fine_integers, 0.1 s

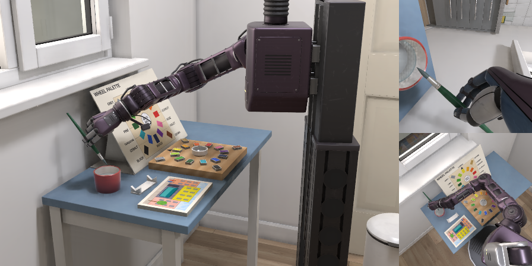R 582 -26 147, 74 -23 -63, 30 95 0, 8, tips 12 28 105, 21 49 105, 5 48 105, -9 36 47, -18 35 43. Base. Camera 131 1308 623, 9 -95 -31, -100 -9 -1
58172,-2564,14664,3393,22368,-1644,817,1243,2782,10457,2065,4899,10504,492,4819,10518,-868,3611,4704,-1799,3471,4307,0,0,0

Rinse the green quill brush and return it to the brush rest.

58724,-2564,14486,3326,22158,-1654,0,1362,4340,9943,1950,4325,10308,463,4021,10077,-878,3630,4659,-1760,3472,4320,-2,-4,0
